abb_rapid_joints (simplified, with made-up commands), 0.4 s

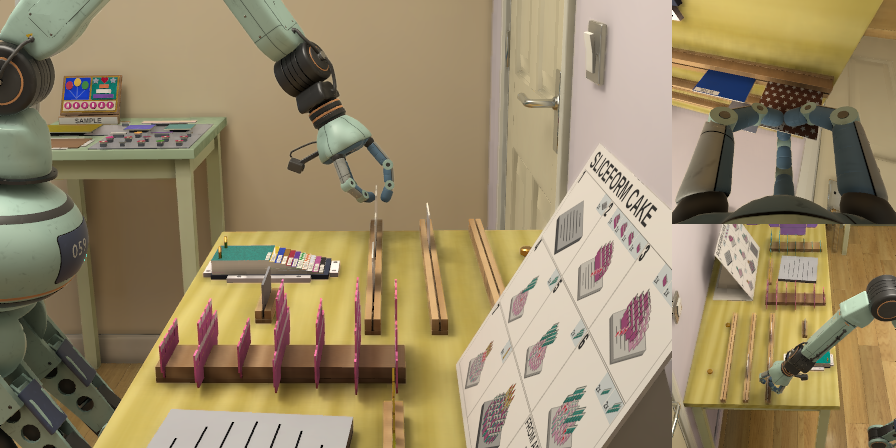R joints -2 31 106 -70 16 4, 584 -40 70, 48 -23 -85, 45 89 1, 8, tips 0 -9 133, 8 4 133, -15 9 146. Torso joints 258. Base. Camera 602 -1570 463, -5 96 -27, 100 5 -2
MoveAbsJ [-2.1,30.7,105.9,-69.6,15.8,4.1], v10, fine, tool0;
g_MoveTo 7.8;
Set_thumb [0.0,-9.2,132.9];
Set_index [8.3,4.3,132.5];
Set_middle [-14.8,8.7,146.3];
Set_torso [257.8];
Set_base [0.0,0.0,0.0];

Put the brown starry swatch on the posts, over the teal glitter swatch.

MoveAbsJ [-2.1,30.7,106.0,-69.9,15.8,4.4], v10, fine, tool0;
g_MoveTo 2.5;
Set_index [8.1,4.3,132.5];
Set_middle [-6.8,3.7,142.3];
Set_base [0.1,-0.1,0.0];
